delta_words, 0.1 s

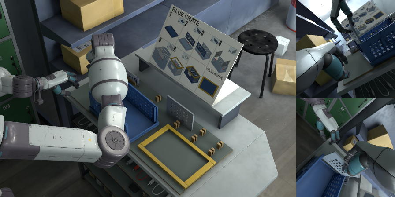R -201 1151 1334, 31 94 14, -67 11 73, 1, tips 23 46 153, 30 69 151, 6 67 152. L -365 1269 1341, 38 86 33, -66 51 -56, 27, tips 21 -34 153, 30 -82 154, 6 -82 155. Base. Camera 1361, 0 70 71, 100 0 0

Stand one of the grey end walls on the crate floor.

R left 1 down 4 away 1 tipaway 0 close 1t500510497i500494498m500495497 L right 0 open 1t500500500i500500501 B500500500
